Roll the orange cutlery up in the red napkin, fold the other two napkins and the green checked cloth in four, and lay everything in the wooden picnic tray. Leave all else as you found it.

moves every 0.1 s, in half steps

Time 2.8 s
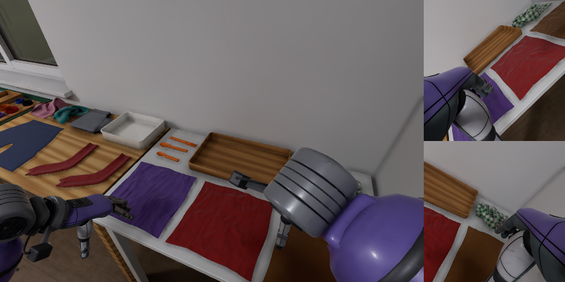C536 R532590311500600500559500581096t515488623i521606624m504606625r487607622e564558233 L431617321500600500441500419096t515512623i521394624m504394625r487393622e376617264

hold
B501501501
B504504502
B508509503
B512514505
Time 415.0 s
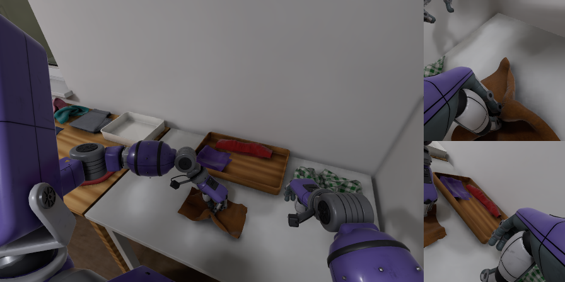C536 R549626343500599517499483599040t515519624i524574625m506575625r490540566e545589237 L495663367501600500409501541000t511463625i525454624m504450626r490460559e401607374

hold
Lr500499498
hold
Lr500499499
Lr500498499
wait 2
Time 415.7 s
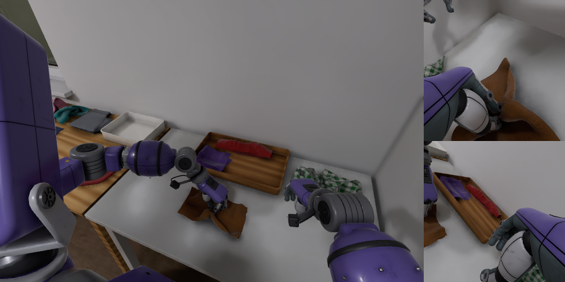C536 R549626343500599517499483599040t515519624i524574625m506575625r490540566e545589237 L495663367501600500409501541000t511463625i525455624m504450626r490456555e401607374

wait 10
L500502500
L498500501
L498494501
L501490502
L501484502e500484504
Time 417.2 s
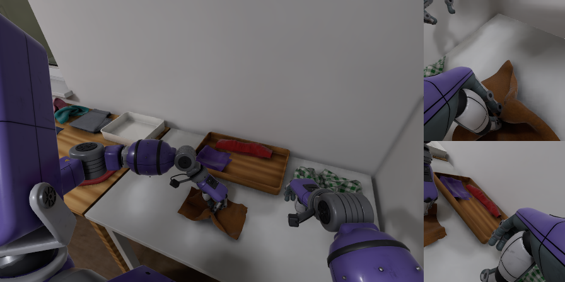C536 R549626343500599517499483599040t515519624i524574625m506575625r490540566e545589237 L495662367500600500409501541000t511463625i525455624m504450626r490456555e401606374

L500480500
L500476500
L502472499
L502466499499500498500
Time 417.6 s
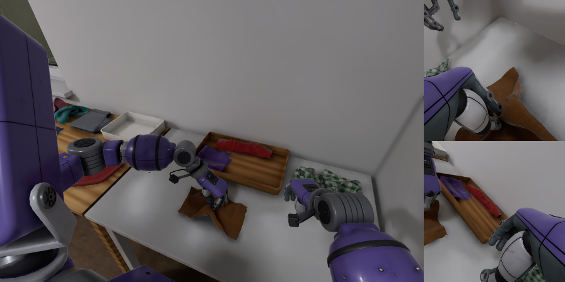C536 R549626343500599517499483599040t515519624i524574625m506575625r490540566e545589237 L495656367501600500409501541000t511463625i525455624m504450626r490456555e401603375

L502460499498500496500
L503454501498500494500
L503452501498500494500
L503450501498500494500
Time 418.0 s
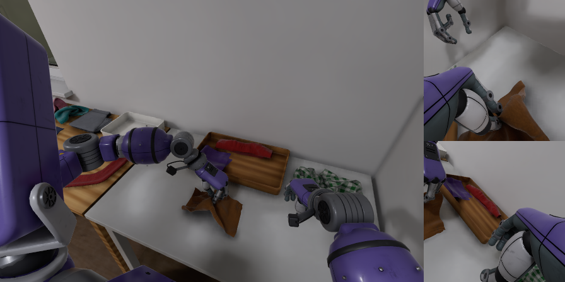C536 R549626343500599517499483599040t515519624i524574625m506575625r490540566e545589237 L496646367505600498409505541000t511463625i525455624m504450626r490456555e399600376

L505448502496502495500e495476504
L507448501495500493500
L509448501496500491500
L511450500495500489500
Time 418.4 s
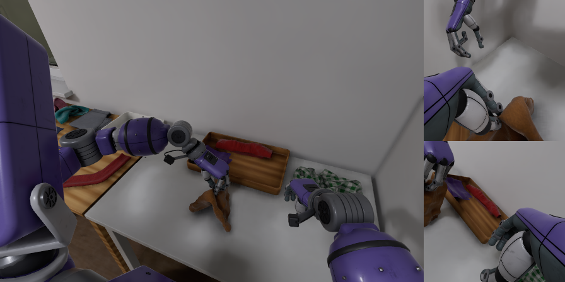C536 R549626343500599517499483599040t515519624i524574625m506575625r490540566e545589237 L497636368509599496409510541000t511463625i525455624m504450626r490456555e399595377

L515452500494500485500
L520454500493500483500
L522454501492500482500
L523458499490500482500
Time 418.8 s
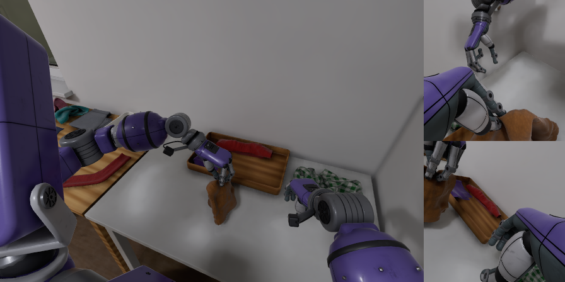C536 R549626343500599517499483599040t515519624i524574625m506575625r490540566e545589237 L502625367523597490412525540000t511463625i525455624m504450626r490456555e399595377

L523460499490500482500
L520466500494500485500e506498500
L517472499495500487500
L511480500496500491500
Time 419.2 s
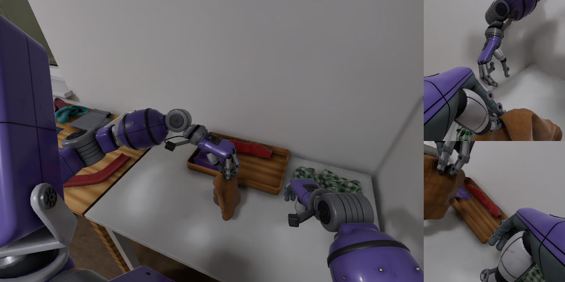C536 R549626343500599517499483599040t515519624i524574625m506575625r490540566e545589237 L507618367532593485415536539000t511463625i525455624m504450626r490456555e400596376

L506488500498500494500
hold
hold
hold
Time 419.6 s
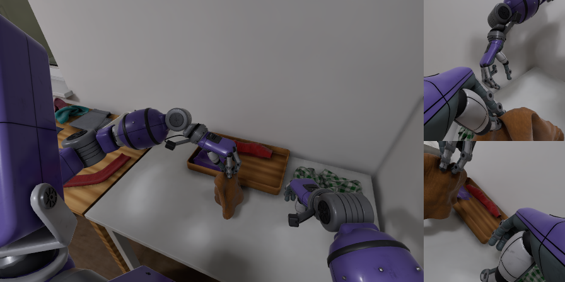C536 R549626343500599517499483599040t515519624i524574625m506575625r490540566e545589237 L507616367534593484416537539000t511463625i525455624m504450626r490456555e400596376

hold
hold
hold
hold
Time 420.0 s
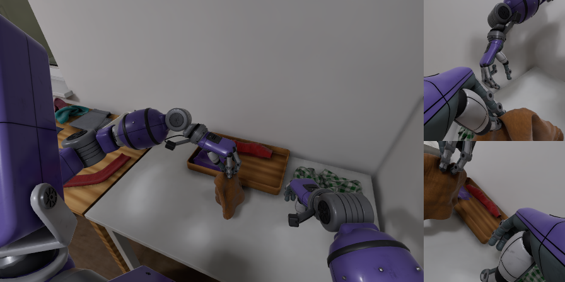C536 R549626343500599517499483599040t515519624i524574625m506575625r490540566e545589237 L507617367534593484416537539000t511463625i525455624m504450626r490456555e400596376

hold
hold
hold
hold
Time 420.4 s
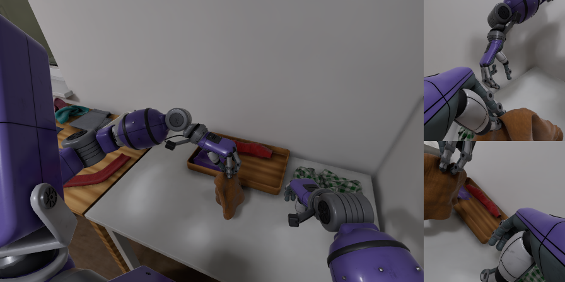C536 R549626343500599517499483599040t515519624i524574625m506575625r490540566e545589237 L507617367534593484416537539000t511463625i525455624m504450626r490456555e400596376

hold
hold
hold
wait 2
B502500500
